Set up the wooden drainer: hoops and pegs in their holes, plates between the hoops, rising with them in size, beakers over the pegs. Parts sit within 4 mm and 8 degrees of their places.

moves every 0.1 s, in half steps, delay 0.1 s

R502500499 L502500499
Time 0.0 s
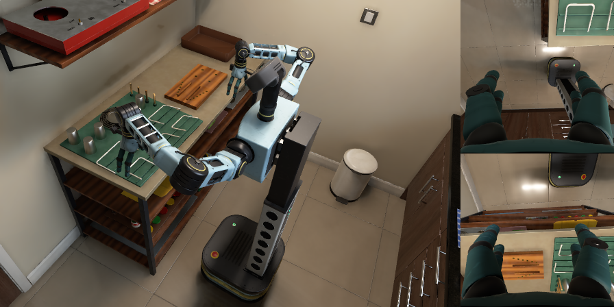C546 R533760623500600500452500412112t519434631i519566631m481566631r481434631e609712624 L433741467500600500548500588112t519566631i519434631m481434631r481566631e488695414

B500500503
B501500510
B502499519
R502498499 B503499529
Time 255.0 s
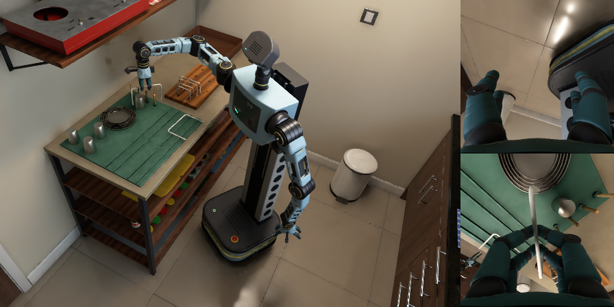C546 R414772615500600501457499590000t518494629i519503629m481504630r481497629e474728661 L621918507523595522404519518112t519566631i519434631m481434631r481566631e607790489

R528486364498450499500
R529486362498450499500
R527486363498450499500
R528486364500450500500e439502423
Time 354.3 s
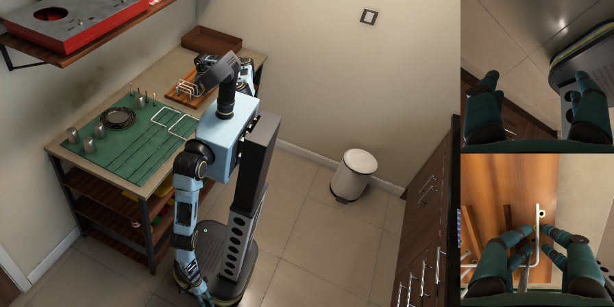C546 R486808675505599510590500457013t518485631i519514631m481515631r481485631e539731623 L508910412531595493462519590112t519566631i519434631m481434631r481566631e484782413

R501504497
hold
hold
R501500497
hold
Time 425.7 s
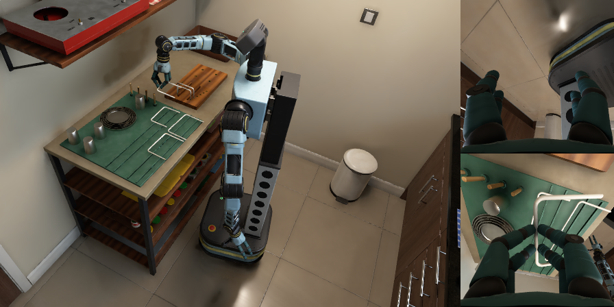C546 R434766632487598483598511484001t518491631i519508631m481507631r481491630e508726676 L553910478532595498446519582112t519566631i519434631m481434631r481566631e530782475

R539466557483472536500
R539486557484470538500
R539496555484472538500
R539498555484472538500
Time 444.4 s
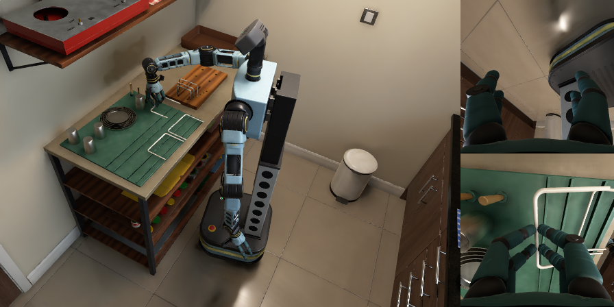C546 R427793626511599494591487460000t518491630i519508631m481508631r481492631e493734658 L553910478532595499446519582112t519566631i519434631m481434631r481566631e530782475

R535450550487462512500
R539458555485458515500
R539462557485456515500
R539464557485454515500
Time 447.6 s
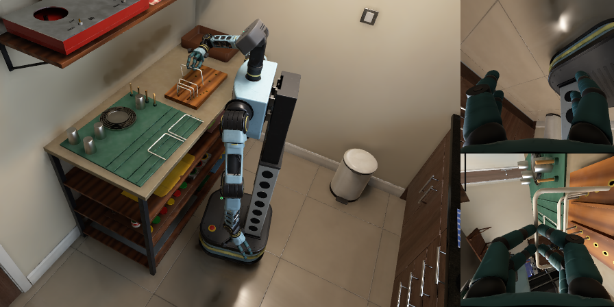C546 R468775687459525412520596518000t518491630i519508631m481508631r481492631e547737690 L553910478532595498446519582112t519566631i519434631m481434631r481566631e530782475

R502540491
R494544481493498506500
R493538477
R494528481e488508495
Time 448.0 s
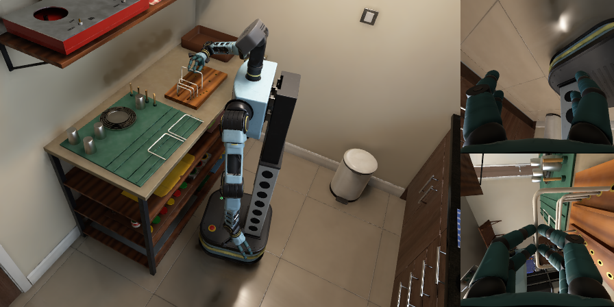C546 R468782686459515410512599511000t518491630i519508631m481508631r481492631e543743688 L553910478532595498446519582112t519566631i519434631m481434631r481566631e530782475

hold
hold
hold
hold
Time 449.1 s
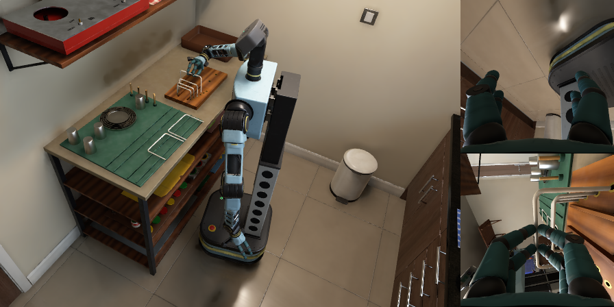C546 R468784684459515410512599511000t518491630i519508631m481508631r481492631e542743688 L553910478532595498446519582112t519566631i519434631m481434631r481566631e530782475

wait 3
R501500498
R499504498
R499506498
R499508496
R501506496
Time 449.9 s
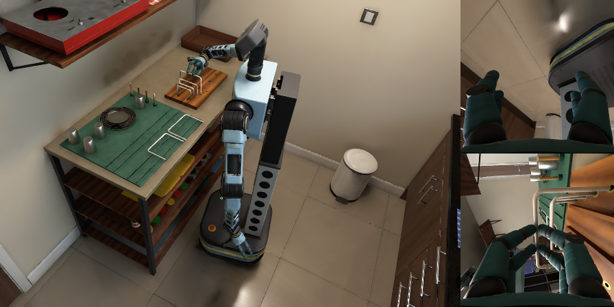C546 R467785684459515410512599511000t518491630i519508631m481508631r481492631e541743688 L553910478532595498446519582112t519566631i519434631m481434631r481566631e530782475

R501504496
R501502498
R501502498
R501502498
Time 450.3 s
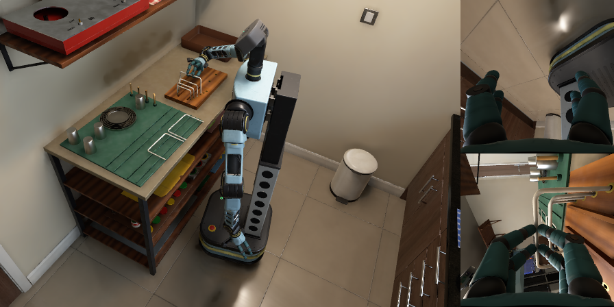C546 R467786684459515410512599511000t518491630i519508631m481508631r481492631e541744688 L553910478532595498446519582112t519566631i519434631m481434631r481566631e530782475

R499502496
R499502496
hold
R501500496
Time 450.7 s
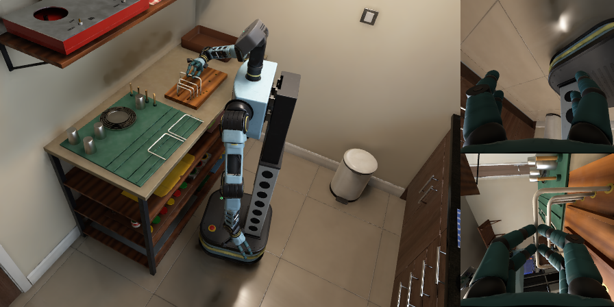C546 R467786684459515410512599511000t518491630i519508631m481508631r481492631e541744687 L553910478532595498446519582112t519566631i519434631m481434631r481566631e530782475

R501502496502500499500
R501502496502502501500
R501502496504502501500t500509496m500483491r500517491
hold
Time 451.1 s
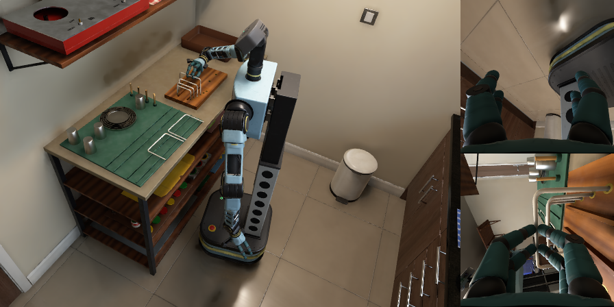C546 R467787683458516411512599512000t518491630i519508631m481508631r481492631e541744688 L553910478532595498446519582112t519566631i519434631m481434631r481566631e530782475

R501500498
R501502498
hold
R501502498
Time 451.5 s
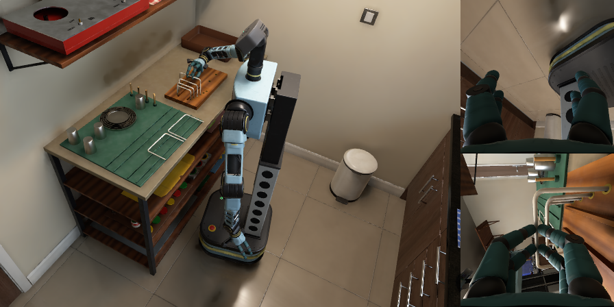C546 R467788683458517411512598513000t518491630i519508631m481508631r481492631e542744688 L553910478532595498446519582112t519566631i519434631m481434631r481566631e530782475

hold
R502502499
hold
R501504498
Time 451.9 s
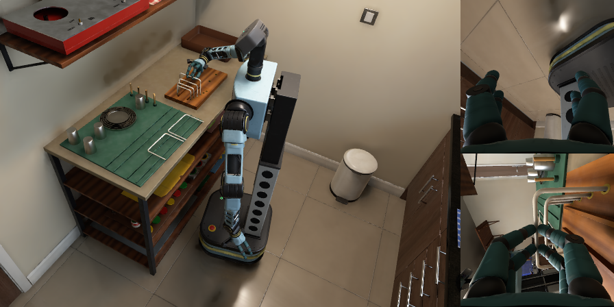C546 R467788683458517411512598513000t518491630i519508631m481508631r481492631e541744687 L553910478532595498446519582112t519566631i519434631m481434631r481566631e530782475

R501506498501500502500
R503510497
R503512497501500504500
R505512496
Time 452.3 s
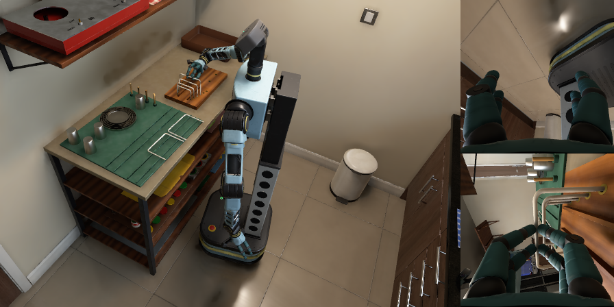C546 R467790683458516411511599513000t518491630i519508631m481508631r481492631e541745687 L553910478532595498446519582112t519566631i519434631m481434631r481566631e530782475

R505512496503500503500
R503510497
hold
R501500498501500502500
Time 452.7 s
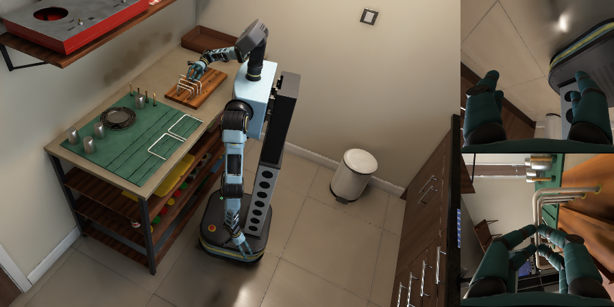C546 R468792683458517411509599514000t518491630i519508631m481508631r481492631e541746687 L553910478532595498446519582112t519566631i519434631m481434631r481566631e530782475

hold
R502498499
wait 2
R501498498t500507497i500488494m500487493r500513493
Rt500502499i500496498m500496498r500505498
Rt500499500i500501500m500501500r500499500
Rt500497500i500503500m500503500r500497500
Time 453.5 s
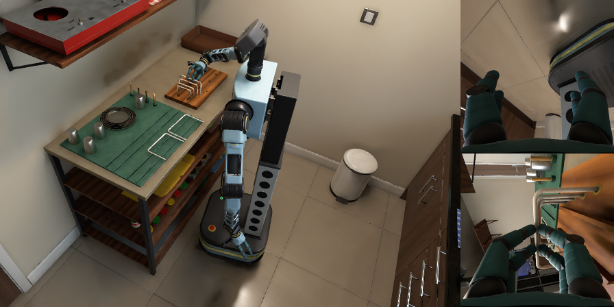C546 R468792683458517411509599514004t518490631i519510631m481510631r481490631e541746687 L553910478532595498446519582112t519566631i519434631m481434631r481566631e530782475

Rt500495500i500504500m500504500r500495500
Rt500489500i500512500m500511500r500488500
Rt500491500i500510500r500490500
Ri500507500m500507500
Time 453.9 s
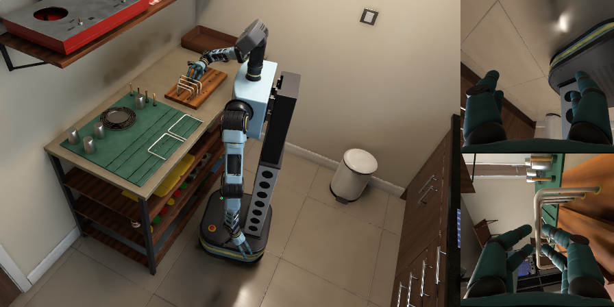C546 R468792683458517411509599514024t518480631i519520631m481520631r481481631e541746687 L553910478532595498446519582112t519566631i519434631m481434631r481566631e530782475

hold
hold
hold
hold
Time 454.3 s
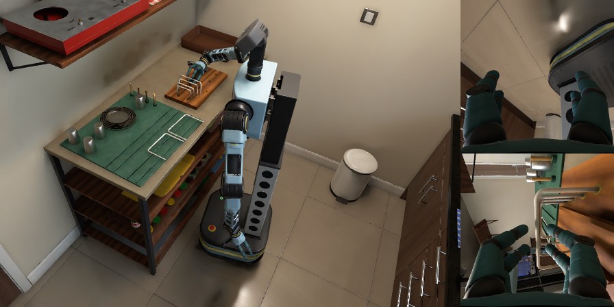C546 R468792683458517411509599514026t518479631i519521631m481521631r481479631e541746687 L553910478532595498446519582112t519566631i519434631m481434631r481566631e530782475

hold
hold
R502498501
R508498512
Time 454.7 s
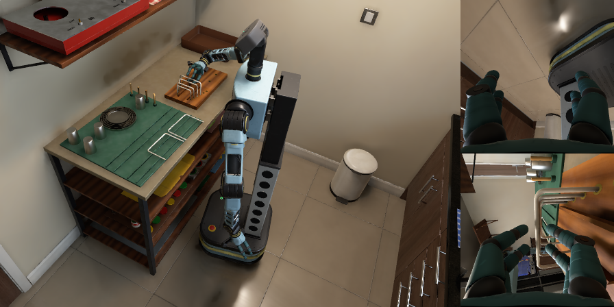C546 R468792683458517411509599514026t518479631i519521631m481521631r481479631e541746687 L553910478532595498446519582112t519566631i519434631m481434631r481566631e530782475

R514498527
R523494543
R526484555
R525456551
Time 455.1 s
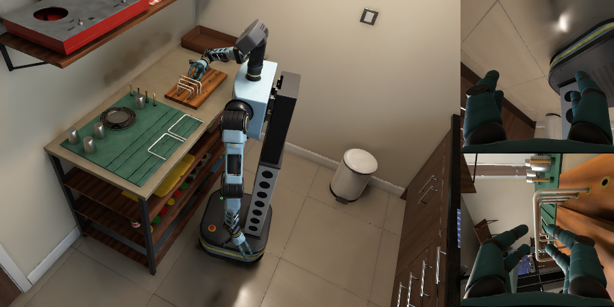C546 R471791689458517411509599514026t518479631i519521631m481521631r481479631e538747686 L553910478532595498446519582112t519566631i519434631m481434631r481566631e530782475

R520426540
R512408521501502496500t500500501
R504408499504502491500
R488434466509506481500
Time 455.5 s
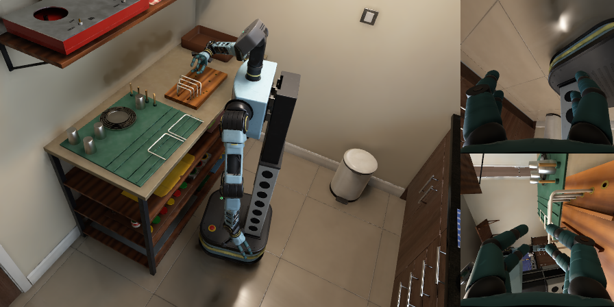C546 R473778694457518411511598515026t518479631i519521631m481521631r481479631e543740689 L553910478532595498446519582112t519566631i519434631m481434631r481566631e530782475

R475462434515510471500
R464488410517512464500
R459500399518514460500
R456506396519514459500
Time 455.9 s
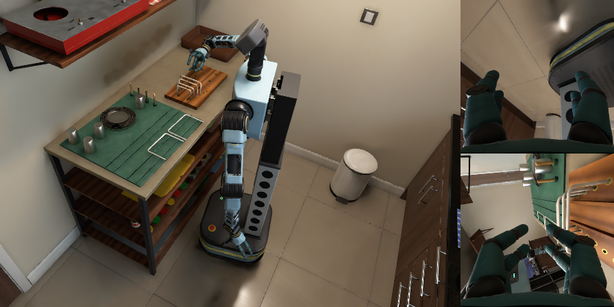C546 R466775680458536417533591523026t518479631i519521631m481521631r481479631e553731691 L553910478532595498446519582112t519566631i519434631m481434631r481566631e530782475

R456506396519514459500
R456508396521514459500
R454508397521516459500
R454508397521516459500
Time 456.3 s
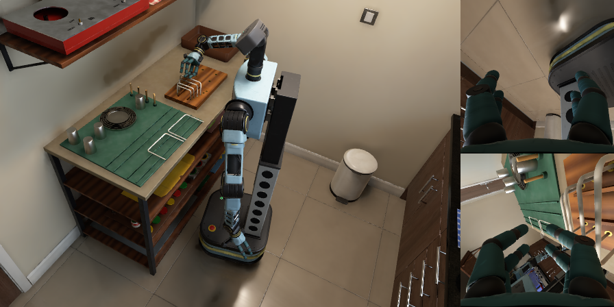C546 R459777664463555425557577529026t518479631i519521631m481521631r481479631e553729691 L553910478532595498446519582112t519566631i519434631m481434631r481566631e530782475

R452506397519516459500
R452506397519514459500e436514493
R452506397519514459500
R454506397521516459500
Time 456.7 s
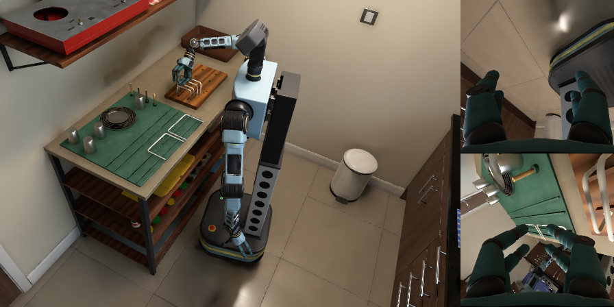C546 R451779647473570434575558531026t518479631i519521631m481521631r481479631e543732691 L553910478532595498446519582112t519566631i519434631m481434631r481566631e529782475

R456508398522518460500
R464510396521522463500
R472512396520526467500
R479514398521532471500
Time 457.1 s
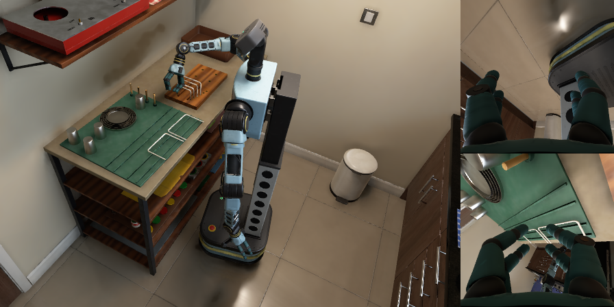C546 R444781631482582446589537526026t518479631i519521631m481521631r481479631e528734687 L553910478532595498446519582112t519566631i519434631m481434631r481566631e529782475

R483516399521534473500
R485518398522536475500
R485518398520538476500
R487520398520538476500
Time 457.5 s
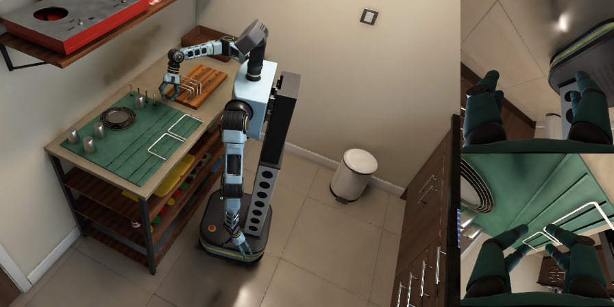C546 R441785614486590459597520511026t518479631i519521631m481521631r481479631e515734680 L553910478532595498446519582112t519566631i519434631m481434631r481566631e530782475

R487518398520538476500
R487520398522536475500
R487518398523536477500
R487518398523536477500
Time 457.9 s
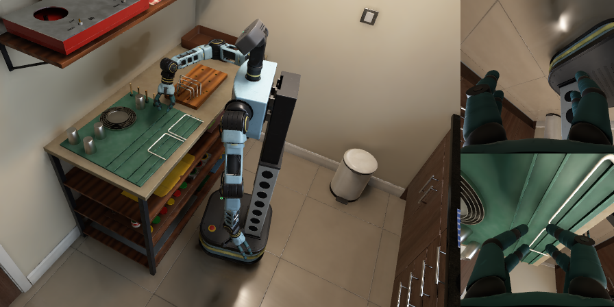C546 R438788597493596473600505492026t518479631i519521631m481521631r481479631e500734667 L553910478532595498446519582112t519566631i519434631m481434631r481566631e530782475

R487520398523538477500e426488386
R487518398520538476500
R486520400520536476500
R486520402521536477500
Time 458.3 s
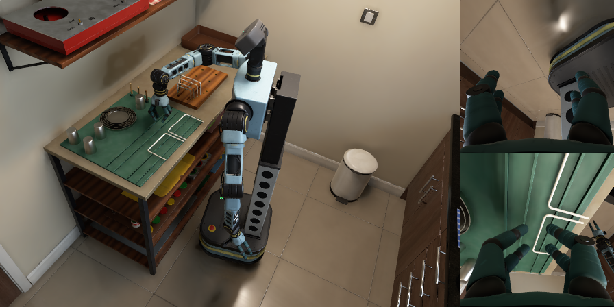C546 R436792581503599485595492471026t518479631i519521631m481521631r481479631e488733647 L553910478532595499446519582112t519566631i519434631m481434631r481566631e530782475

R486522406521534477500
R491532424516528483500
R497540445511520488500
R499540469507512494500
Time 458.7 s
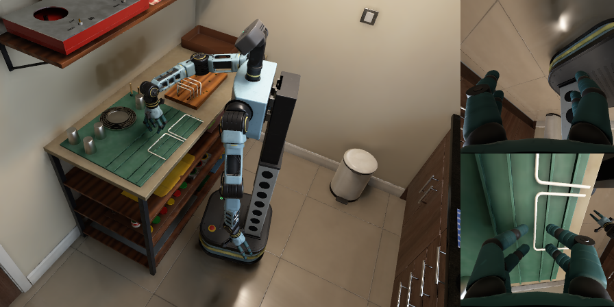C546 R434796569512599493589486456026t518479631i519521631m481521631r481479631e484734625 L553911478532595499446519582112t519566631i519434631m481434631r481566631e530782475

R501532487
hold
R501508502
hold
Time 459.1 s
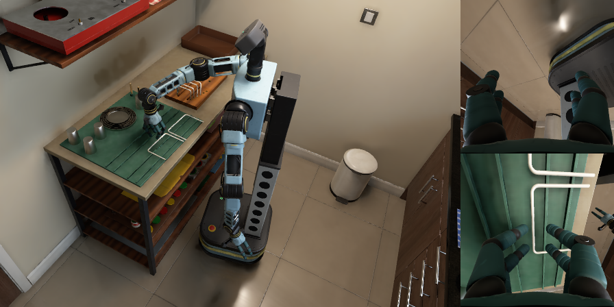C546 R434801568513599494588486454026t518479631i519521631m481521631r481479631e484735621 L553910478532595499446519582112t519566631i519434631m481434631r481566631e530782475

R502500501
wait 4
R503498503
R504498505
hold
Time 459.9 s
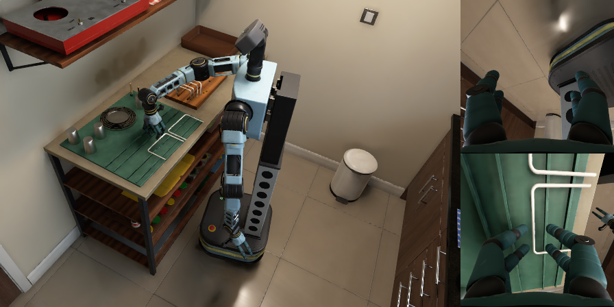C546 R434801568513599494588486454026t518479631i519521631m481521631r481479631e484735621 L553910478532595499446519582112t519566631i519434631m481434631r481566631e530782475

hold
hold
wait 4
R502524501498500501500t500506500i500495500m500495500r500504500
R502548501
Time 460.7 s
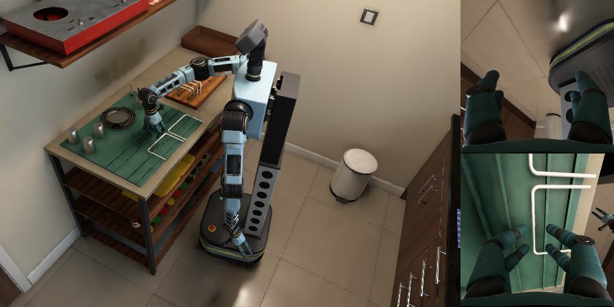C546 R434801568513599494588486454026t518479631i519521631m481521631r481479631e484736621 L553910478532595499446519582112t519566631i519434631m481434631r481566631e530782475

R502562501i500495500r500504500
R502560501t500502499i500499500m500499500r500501500
R502546501t500505498i500494498m500494498r500506498
R502530501t501500500i500498500m500498500r500502500
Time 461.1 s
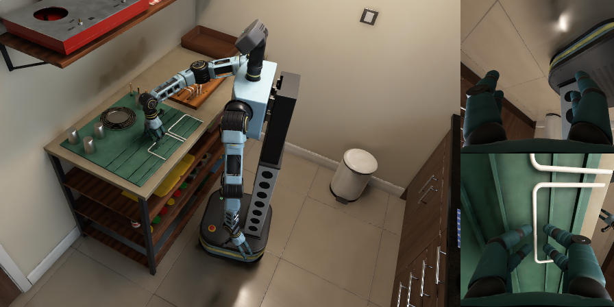C546 R434811568513599493588486454013t518486631i519516631m481516631r481484630e485740618 L553910478532595499446519582112t519566631i519434631m481434631r481566631e530782475

R502516501t500503499i500495498m500496499r500504499
Rt500498501i500501501m500501501r500500501
Rm500501501
hold
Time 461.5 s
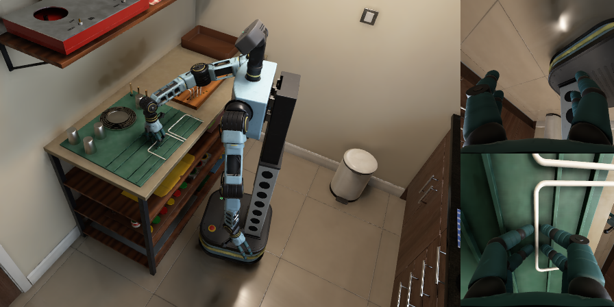C546 R434814568513599493588486454012t519486631i519514631m481514631r481486631e486741618 L553910478532595499446519582112t519566631i519434631m481434631r481566631e530782475

hold
Rt500505500i500495500m500495500r500504500
hold
Rt500506500i500495500m500495500r500505500
Rt500505500i500495500m500495500r500505500
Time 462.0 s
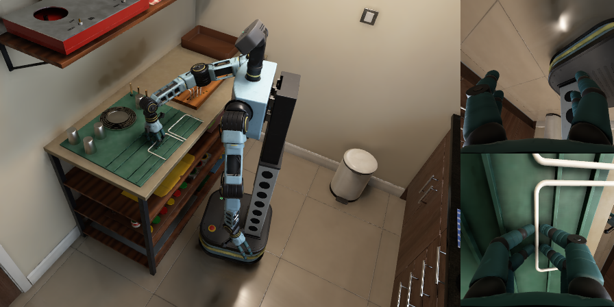C546 R434814568512599493588486454004t519490632i519510631m481510631r481490631e486741618 L553910478532595499446519582112t519566631i519434631m481434631r481566631e530782475

Rt500501500i500499500m500495500
Rt500502499i500497499m500498499r500501500
Rt500507497i500490496m500492496r500508497
Rt500511495i500484493m500486493r500514493
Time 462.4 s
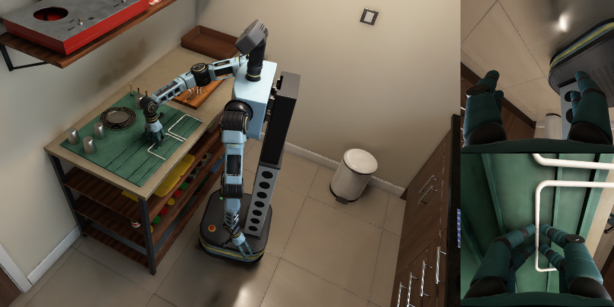C546 R434813568512599493588486454002t519491631i519510632m481509631r481490631e486741618 L553910478532595499446519582112t519566631i519434631m481434631r481566631e530782475

Rt500513494i500481490m500482491r500518491
Rm500483491
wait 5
R502494501
R502488501
R502482501
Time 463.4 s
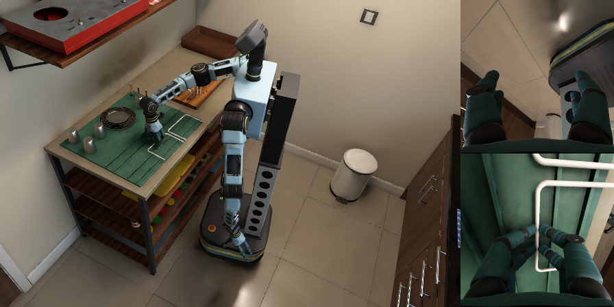C546 R434813568512599493588486454000t519492631i519509631m481508631r481491631e486741618 L553910478532595499446519582112t519566631i519434631m481434631r481566631e530782475

R503476503
R503470503
R503468503
R502468501
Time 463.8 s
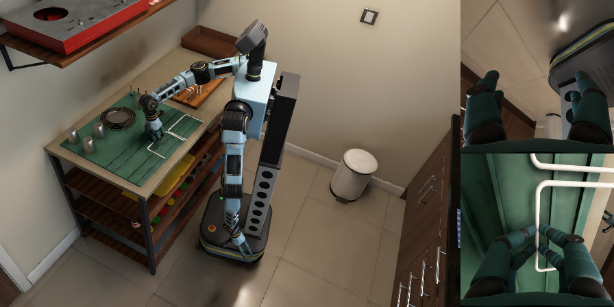C546 R434809568512599493588486454000t519492631i519509631m481508631r481491631e485739620 L553910478532595499446519582112t519566631i519434631m481434631r481566631e530782475

R502476499
R502486501
hold
R502496501
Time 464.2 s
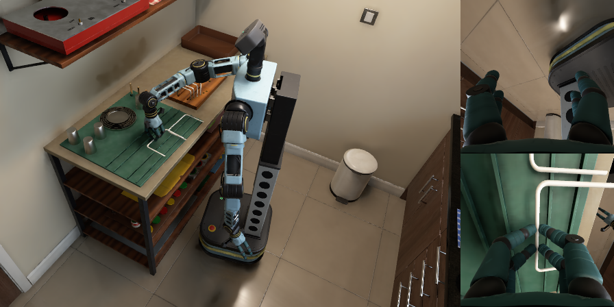C546 R434806568512599493588486454000t519492631i519509631m481508631r481491631e485738621 L553910478532595499446519582112t519566631i519434631m481434631r481566631e530782475

hold
hold
R502472501
R503442503
R504408507499500502500
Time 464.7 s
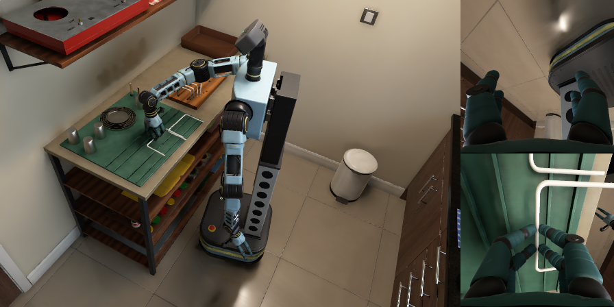C546 R434802568512599493588486454000t519492631i519509631m481508631r481491631e484736622 L553910478532595499446519582112t519566631i519434631m481434631r481566631e530782475

R508388514497498505500
R513376530496492509500
R517372545494488514500
R520368557493484519500
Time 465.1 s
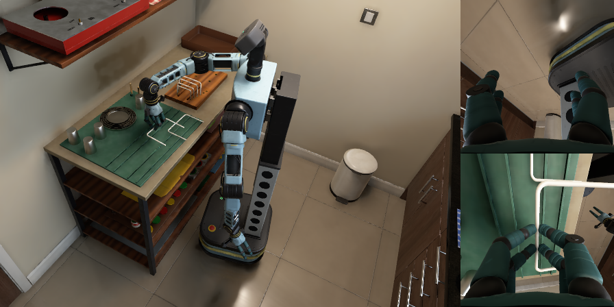C546 R435781573506599491590491458000t519492631i519509631m481508631r481491631e483728632 L553910478532595499446519582112t519566631i519434631m481434631r481566631e530782475

R522368562493484521500
R523368564493482521500
R523370564493482521500
R523370564491482521500
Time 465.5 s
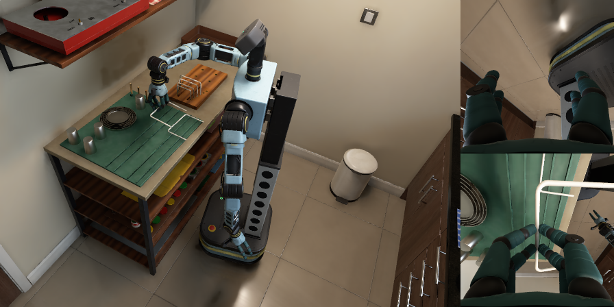C546 R438762581496599488594500466000t519492631i519509631m481508631r481491631e487719648 L553910478532595499446519582112t519566631i519434631m481434631r481566631e530782475

R523372564491482521500
R524382568492482523500
R525398574490480524500
R529430585489476528500
